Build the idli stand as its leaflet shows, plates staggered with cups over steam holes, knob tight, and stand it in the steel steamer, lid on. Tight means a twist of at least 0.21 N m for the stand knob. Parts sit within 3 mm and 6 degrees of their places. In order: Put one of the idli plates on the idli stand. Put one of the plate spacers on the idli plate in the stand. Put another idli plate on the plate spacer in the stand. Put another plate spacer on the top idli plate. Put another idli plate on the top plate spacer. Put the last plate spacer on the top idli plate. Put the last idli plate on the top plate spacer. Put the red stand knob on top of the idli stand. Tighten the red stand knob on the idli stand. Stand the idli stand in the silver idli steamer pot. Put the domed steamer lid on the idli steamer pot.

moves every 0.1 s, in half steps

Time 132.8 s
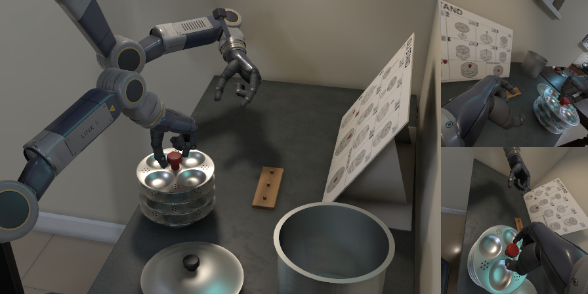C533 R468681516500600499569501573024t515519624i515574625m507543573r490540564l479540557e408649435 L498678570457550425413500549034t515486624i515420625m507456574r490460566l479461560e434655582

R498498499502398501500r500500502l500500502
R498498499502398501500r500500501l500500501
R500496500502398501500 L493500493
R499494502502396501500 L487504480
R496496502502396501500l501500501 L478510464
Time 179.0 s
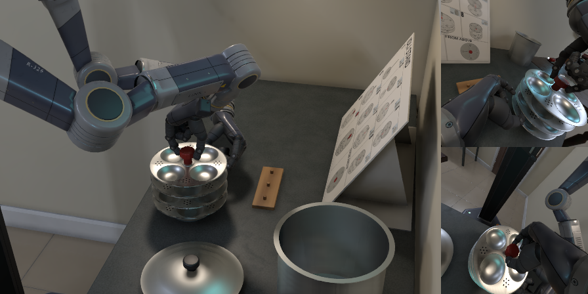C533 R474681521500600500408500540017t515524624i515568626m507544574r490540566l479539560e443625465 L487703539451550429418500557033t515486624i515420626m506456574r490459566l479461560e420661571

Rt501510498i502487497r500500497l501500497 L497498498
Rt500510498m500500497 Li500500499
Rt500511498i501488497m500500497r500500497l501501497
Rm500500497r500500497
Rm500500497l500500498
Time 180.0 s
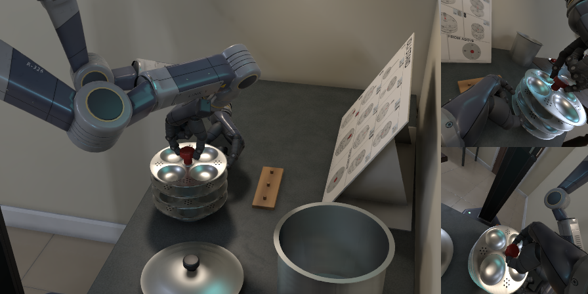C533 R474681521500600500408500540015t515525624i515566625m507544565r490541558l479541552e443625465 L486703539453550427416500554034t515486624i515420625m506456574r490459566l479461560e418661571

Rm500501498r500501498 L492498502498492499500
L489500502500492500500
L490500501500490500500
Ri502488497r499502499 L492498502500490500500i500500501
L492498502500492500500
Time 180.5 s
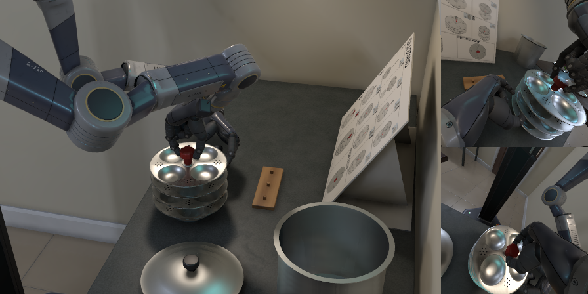C533 R474681521500600500408500540016t515525624i515566625m507545563r490543556l478541551e443625465 L484702540460550423412500547034t515486624i515419625m506456574r490459566l479461560e412663570

hold
Li500501500
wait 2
Li501501500
Lt501501501
L497500498
L495500497
Li500501500
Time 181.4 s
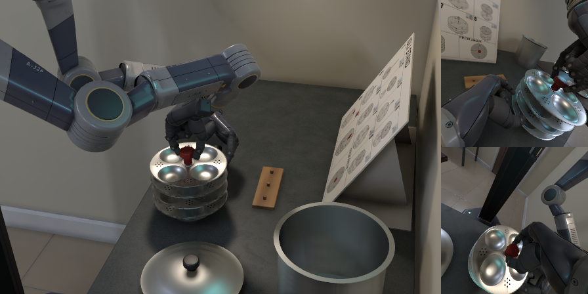C533 R474681521500600500408500540016t515525624i515566625m507545563r490543556l478541551e443625465 L484703540461550423411500546035t515487625i515420626m506456574r490459566l479461560e410663570

hold
Lt500496499i500504499
Lt500492499i500508499m500500497r500500497l500500498
L495498497500498500500t500492499i500508499
L492498497500494500500t501495499i501505500m500500497r500500497l501500497
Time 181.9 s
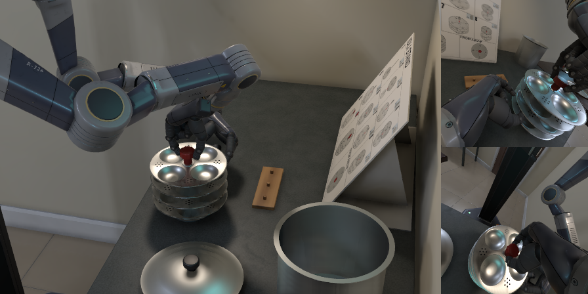C533 R474681521500600500408500540016t515525624i515566625m507545563r490543556l478541551e443625465 L484703540462550422410500544027t514483624i515424625m506456571r490459563l479461558e410663570

L491498499500492500500t501498500i501501500m500500497r500500497l501500497
L490498501500492500500t501500500i500499500m500500497
L489498498500492500500t501501500i500499500l500499499
L489498498500492500500t501502500i500499500m500500501r500500501l500499501
L491498499500494500500
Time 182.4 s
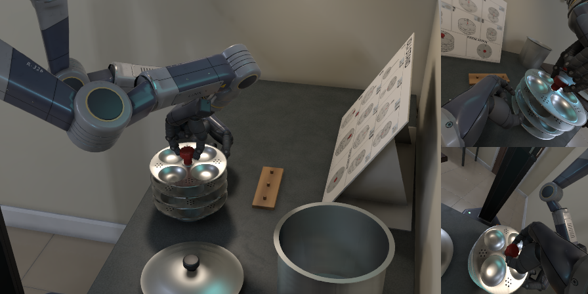C533 R474681521500600500408500540016t515525624i515566625m507545563r490543556l478541551e443625465 L482703541467550420407500537029t514483624i515422625m506456569r490459561l479460556e404664570

Lt501502500m500500503r500500502l500500502
Li500499500r500500502
hold
Lm500500501l500500501
Rt500515496i502484495 L498498499r500500501
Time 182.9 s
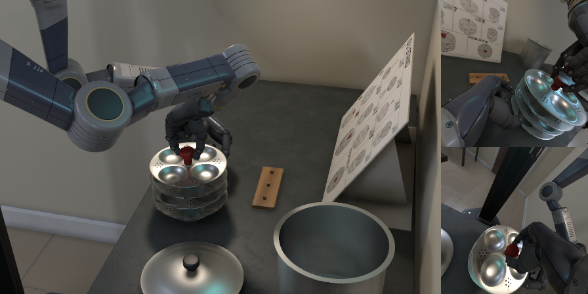C533 R474681521500600500408500540016t515525624i515566625m507545563r490543556l478541551e443625465 L482703541468550419407500537031t514485624i514421625m506456572r490459564l479460557e403664570

Rt500517496i502483495 L499498502m500500501
R498500499500510500500 L501498506
R498500499500524500500i503483495 L502498511t501501500m500500501r500500501
R497500501501546498500 L505500515l500501501
R500502500501568498500e468538442 L505500518t500502500i500499500m500500502r500500502l500500501
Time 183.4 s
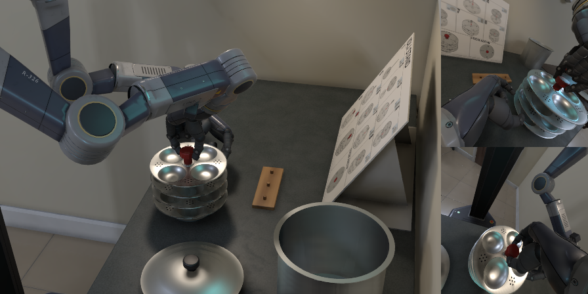C533 R474681521500600500421501562015t514525624i516566625m507545563r490543556l478541551e441629460 L483703544468550419407500537032t515485624i515421625m506456573r490459565l478461559e405664570

R500502500500576500500 L506498516l500500501
R498502499500550500500
Rt506517496
hold
R497500501
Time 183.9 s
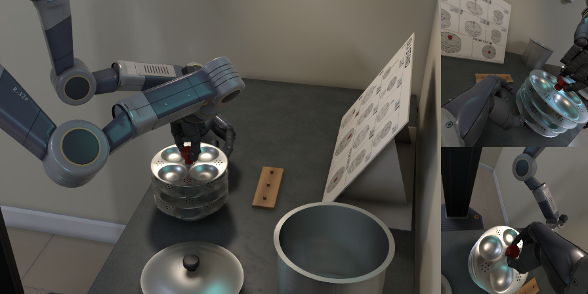C533 R474681521500600500443500582015t513525624i516566625m507545563r490543556l478541551e435635452 L484703545468550419407500537034t515487624i514420625m506456574r490459566l478461559e407664570

R497498501500510500500
R498500499500524500500
R498500499502540501500
R497500501500552500500
R497500501500558500500
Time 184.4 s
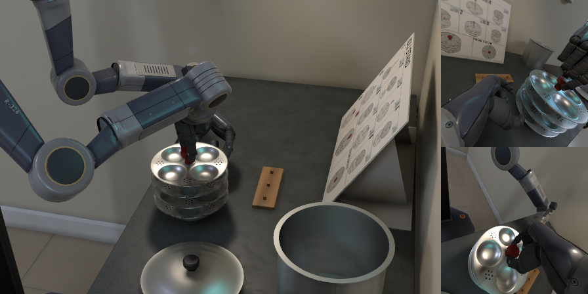C533 R474681522500600500473500596015t513525624i516565625m507545563r490543556l478541551e429640448 L484703545468550419407500537034t515487624i514420625m506456574r490459566l478461559e407664570

R497502501500560500500t506518495
R497502501500556500500
R497502501500548500500e464524486
R497502501500530500500
R498500499500512500500t508518496
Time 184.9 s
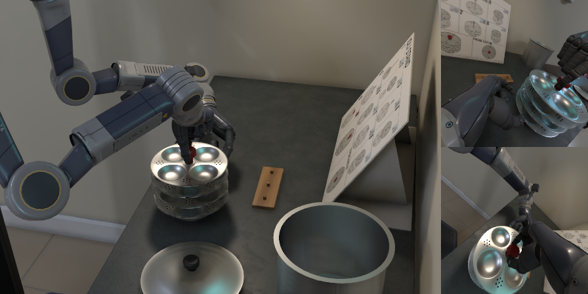C533 R474681522500600500513500599015t512525624i516565625m507545563r490543556l478541551e419647445 L484703545468550419407500537034t515487624i514420625m506456574r490459566l478461559e407664570

hold
hold
L503486499500504500500
L508474495500510500500
Rt509518495i501484495 L513462494500516500500
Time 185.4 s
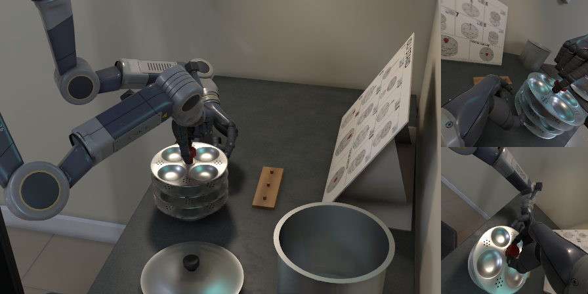C533 R474681522500600500513500599015t513525624i516565625m507545563r490543556l478541551e419647445 L485700545465550421408500540034t515487624i514420625m506456574r490459566l478461559e409663570

L517454492500520500500
L518448490501522498500
L516452486500522500500
L507468481500518500500
L497486475500514500500
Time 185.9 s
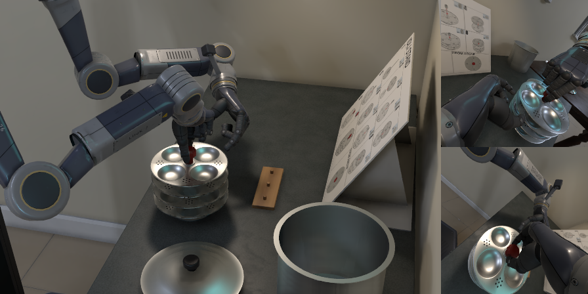C533 R474681522500600500513500599015t514525624i515565625m507545563r490543556l478541551e419647445 L489688541450550429418500558034t515487624i514420625m506456574r490459566l478461559e420661572

L492496479500508500500
L494498487
L494498494
L493498496
L493500500498496499500
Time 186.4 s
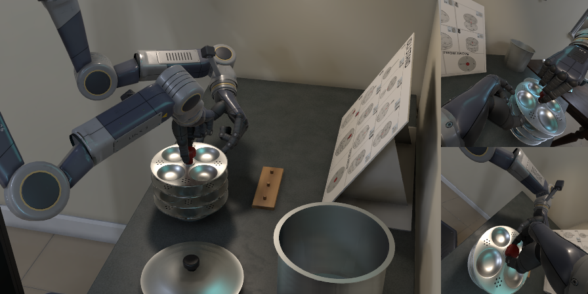C533 R474681522500600500513500599015t516525624i515565625m507545563r490543556l478541551e419647445 L487688539449550430419500559034t515487624i514420625m506456574r490459566l478461559e420661571

L492500502500492500500
L491498504500490500500
L488498504500490500500
L488500504500490500500
L489498502500490500500
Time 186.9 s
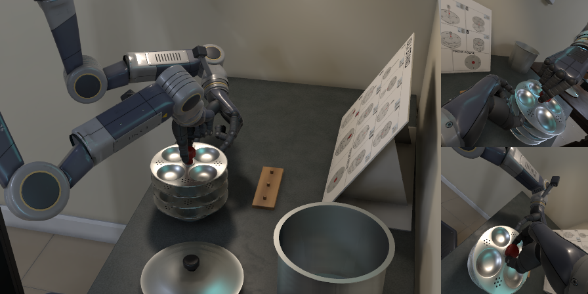C533 R474681522500600500513500599015t516525624i515565625m507545563r490543556l478541551e419647445 L485688540456550426414500551034t515487624i514419625m506456574r490459566l478461559e414663570

Li501501501
L496498500500498500500
Rt504518495 L497500501t501500501
L497500501i501502500
hold
Lt500499500
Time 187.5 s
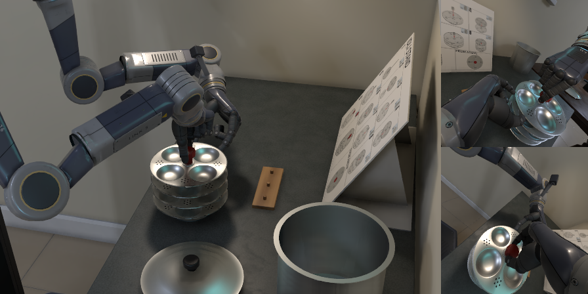C533 R474681522500600500513500599015t517525624i515565625m507545563r490543556l478541551e419647445 L485688540457550425413500550034t515487625i515419626m506456574r490459566l478461559e412663570

R497502501501494498500 Lt500494499i500505499m500500498r500500499l501500499
R497502501501480498500 Lt500492499i500507499m500500497r500500497l501500497
R496500500500466500500t502518495 Li500507499m500500497
R494502501500454500500 Lt501498500i501504500m500500497r500500497
R496502502500450500500 Lt501500500i501500500m500500497r500500497l500500498
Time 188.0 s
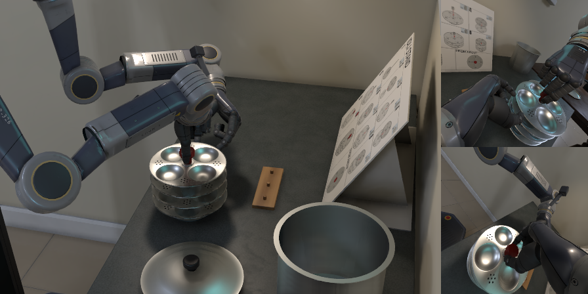C533 R474681522500600500485500599015t520525624i515565625m507545563r490543556l478541551e424644446 L485688540457550425413500550026t514482624i515426625m506456570r490460563l479460556e412663570

R496500500500452500500t498517495 Lt501502500i500498500
R496500500500466500500 L496498500498496499500i500497500r499499499l500499500
R496500500500484500500 L493498500500492500500t501502500m500500501r499500501l500500501
Rt496517495 L490498501500490500500i500498500m500500502r500500502l500500502
L487498501500490500500t501501500
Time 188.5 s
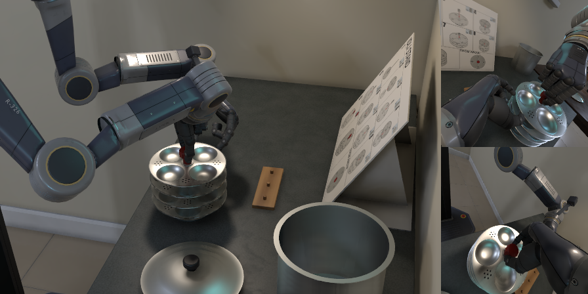C533 R474681522500600500465500594015t520525624i515565625m507545563r490543556l478541551e429640448 L484688540461550423411500545030t514485624i515422625m506456570r490460562l479460556e409663570

L489498502500490500500t501502500i500497500m500500504r500500502l500500502
L489498502500488500500i500498501r500500502
Rt496517496i503484495 L490500501t502503501r500500502l500500502
L496500500500496500500r500500502
hold
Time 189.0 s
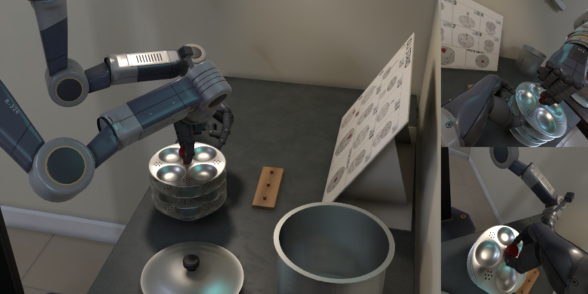C533 R474681522500600500466500594015t518525624i515565625m507545563r490543556l478541551e429640448 L483688541467550420408500538035t514488625i515420626m506456574r490460566l478460559e403664570

Ll501501501
hold
R498500499500490500500
R498500499500476500500 Lt502499500
R500500500500466500500t496517495
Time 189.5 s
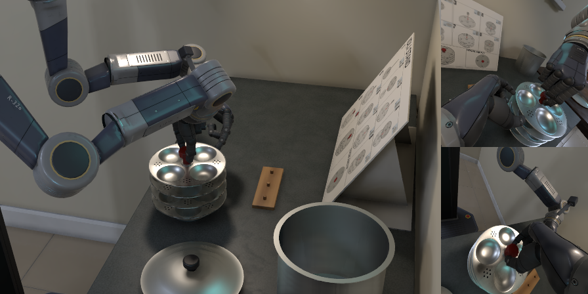C533 R474681522500600500455500589015t518525624i515566625m507545563r490543556l478541551e431638450 L483688541467550420408500538035t515488625i515420626m506456574r490460566l479461560e403664570

R500502500500464500500
R497500501500472500500 L496498500t502499500
R497500501500486500500 L491498499
L490500501500498500500
L490500501500494500500t502499499
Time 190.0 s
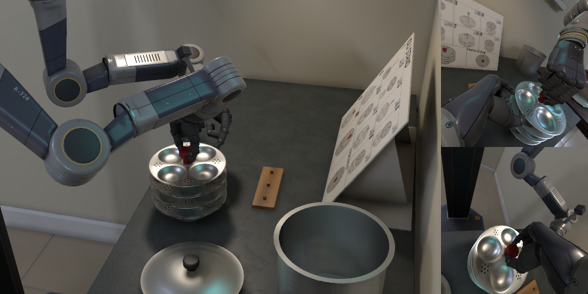C533 R473681522500600500441500581015t517525624i516566625m507545563r490543556l478541551e435635453 L482688541468550420407500537034t516487625i515419626m506456574r490460566l479461560e402664570

L490498501500492500500
L491498499500492500500i500501499
L491500499
L494500498
Lt500499501
Li501503501
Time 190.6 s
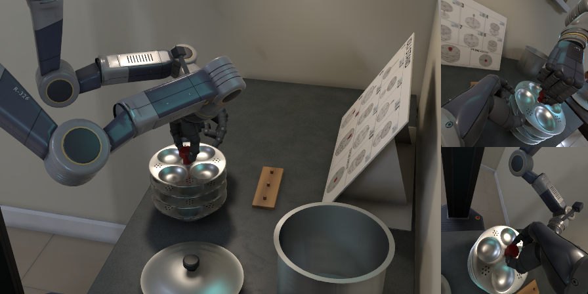C533 R473681522500600500441500581015t516525624i516566625m507545563r490543556l478541551e435635453 L480688542471550418406500533034t516486624i515418625m506456574r490460566l479461560e398664569

hold
L498500499t500502500i501500500
L500500500t500503500i501500500
L502502504
L504502509
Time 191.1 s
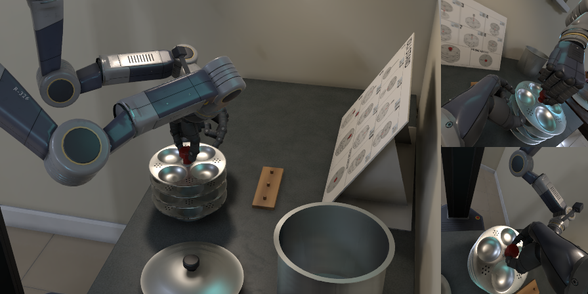C533 R473681522500600500441500581015t516525624i516566625m507545563r490543556l478541551e435635453 L481688542471550418406500533036t516489624i515418625m506456574r490460566l479461560e399664570

L504508512
L504518509i499499500
L502524504
L499526497501502498500
L498522492t499500500
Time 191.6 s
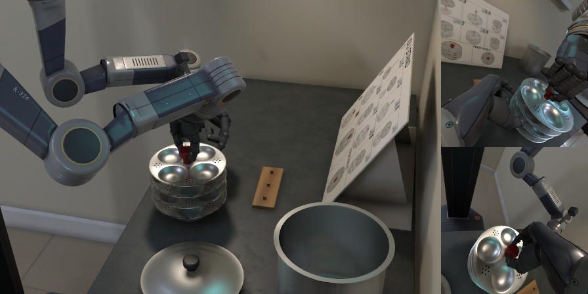C533 R473681522500600500441500581015t516525624i516566625m507545563r490543556l478541551e435635453 L482694544471550419406500534037t516489625i515418625m506456574r490460566l479461560e401664570

L498512489500502500500
L496504491500502500500
L498500492500502500500
L497498493500502500500
L499498494500504500500
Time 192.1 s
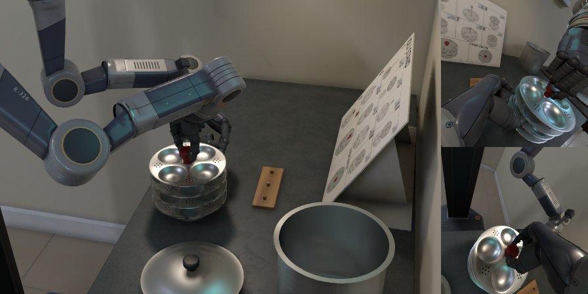C533 R473681522500600500441500581015t516525624i516566625m507545563r490543556l478541551e435635453 L482695541469550419406500535037t515489625i515418625m506456574r490460566l479461560e401664570

L500500496500504500500
L502500497500506500500t501499500i501500500
L505498496500510500500
L506498494500512500500
L506498494500512500500t501499500
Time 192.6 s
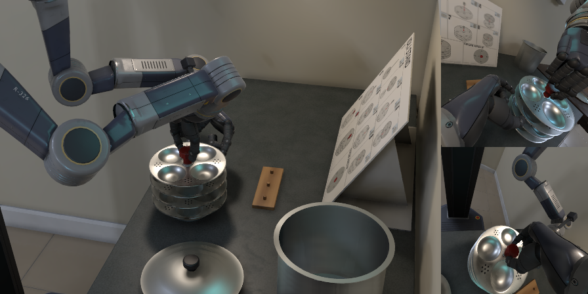C533 R473681522500600500441500581015t516525624i516565625m507545563r490543556l478541551e435635453 L483695541464550421409500541038t514489624i515417625m506456574r490460566l479461560e406664570

L506498494500510500500
L503500495500506500500
Li501501500
hold
Lt501499500
hold
Lt501502499i500497500
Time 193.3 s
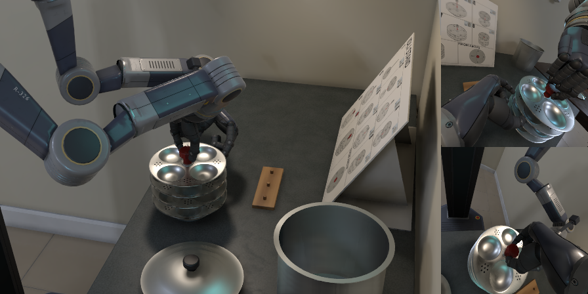C533 R473681522500600500441500581015t516525624i516565625m507545563r490543556l478541551e435635453 L484695540459550423412500547038t515489624i515418625m506456574r490460566l479461560e409663570

L498498499i500496500
L501498503t501503500i500496500
R498502499 L505496508501502498500i500497500
R498502499501506498500 L505490510t500501500i500499500
R498500499500516500500e491504485 L505482508t499499500i500501500
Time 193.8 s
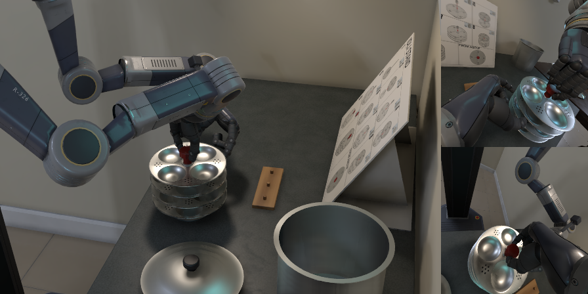C533 R473681522500600500442500582015t515525624i516566625m507545563r490543556l478541551e435635453 L485694541459550424412500548043t516493624i515413625m506456574r490460566l479461560e411663570

R498500499500532500500 L503470502500502500500
R499502502500550500500 L502460501500504500500
R500502500500564500500 L497460493t500498500i500502500
R498500499500572500500 L491470485t500492500i500508500m500500499r500500499l500500499
R498500499501572498500t506517496 L488480481t500499500i500502500m500500501r500501500l500499500
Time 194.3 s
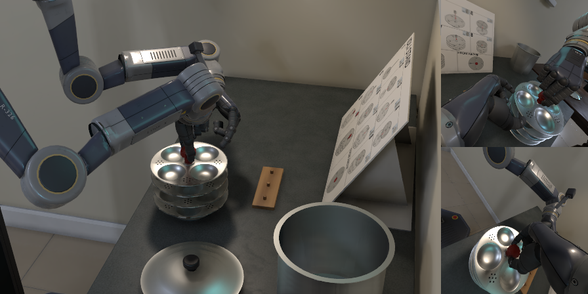C533 R473681522500600500480500598015t509526623i516565625m507545563r490543556l478541551e425643446 L485686541458550425413500549040t515491624i515415625m506456574r490460566l479461560e411663570

R498500499500570500500 L491488485t500494500i500506500m500500499r500500499l500500499
R498500499500560500500t509515497i501486496e458528492 L492494490t500499500i500501500m500500501r500500501l500500501
R498500499500548500500t509517496i501484495 Lt500495500i500506500m500500499r500500499l500500499
R497500501500532500500 Lt500501500i500499500m500500501r500500501l500500501
Rt509518496
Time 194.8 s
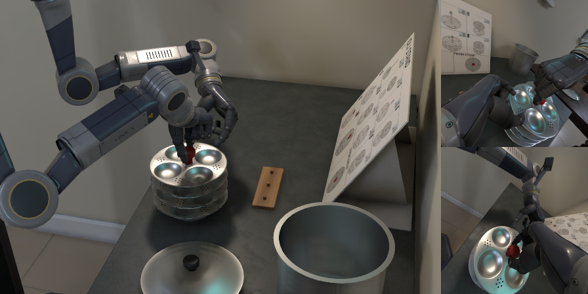C533 R473681522499600501536500593015t510525624i516565625m507545563r490543556l478541551e414651445 L483684538458550425413500549030t515485624i515423625m506456574r490460566l479461559e409663570

hold
hold
R498500499 L498498499
Rt509518495i502485496 Ll500500499
hold
L499498502
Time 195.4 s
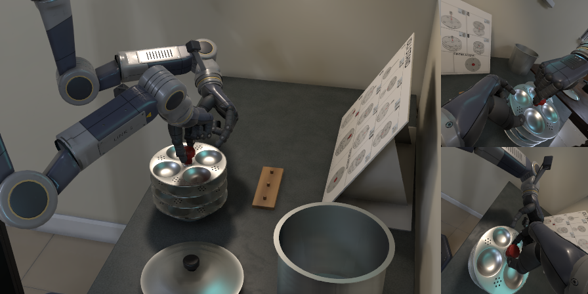C533 R474681522500600500536500593015t512525624i515565625m507545563r490543556l478541551e414651445 L483684538458550425413500549034t515487624i515420625m506456574r490460567l478461560e409663570

hold
hold
hold
R497500501498502499500 L498498499
Rt506513497i501488497
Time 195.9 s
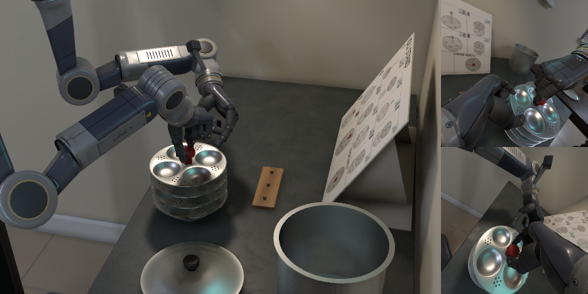C533 R474681522500600500537500593015t513525624i515566625m507545563r490543556l478541551e414651445 L484684539458550425413500549034t515487624i515420625m506456574r490460567l478461559e410663570

Rt502505499i500496499
Rt500499500i500501500
Rt500498500i500502500
Rt500497500i500503500
Rt500496500i500504500
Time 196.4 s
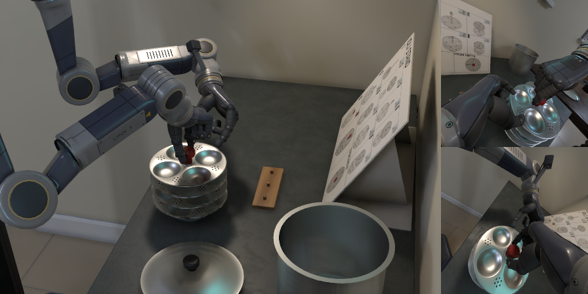C533 R473681522500600500537500593019t513522624i515568626m507545563r490543556l478541551e414651445 L484684538458550425413500549034t515487624i515420625m506456574r490460567l478461559e410663570

Rt501493500i500509500m500499505r500498504l500500503
Rt502496500i500507500m499500506l500499503
Rm499500506r500498507l501498506
Rm500500506r500500504
Rm500499505r500500504l500500503
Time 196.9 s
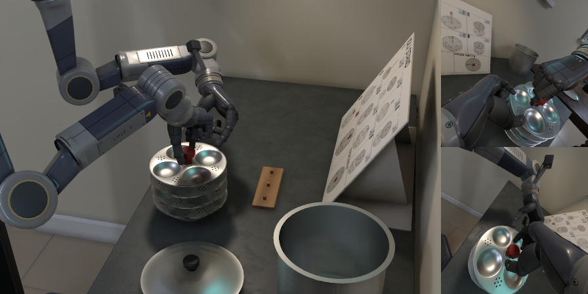C533 R474681522500600500537500593028t515517624i515576626m506544572r490541563l479539557e414651445 L484684539458550425413500549034t515487624i515420625m506456574r490460567l478461559e410663570

Rl500500502
R498498499500496500500r500500502
R498498499500480500500m500500501
R498500499500460500500r500499501l501500501
R498502499500436500500r500499501
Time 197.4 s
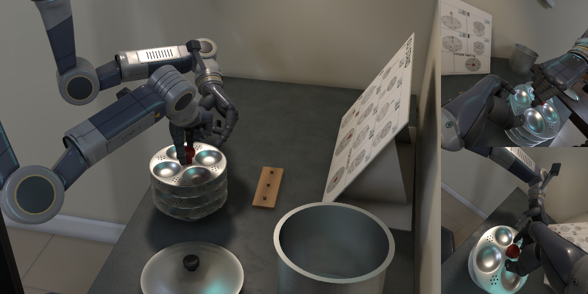C533 R473682522500600499516501599028t515517624i515576626m506544574r490541565l479539559e417648444 L484684538458550425413500549034t515487624i515420625m506456574r490460567l478461559e410663570

R498500499500418500500
R498496499502410501500r500500501
R497496501502410501500
R497496501501420498500
R497498501501432498500
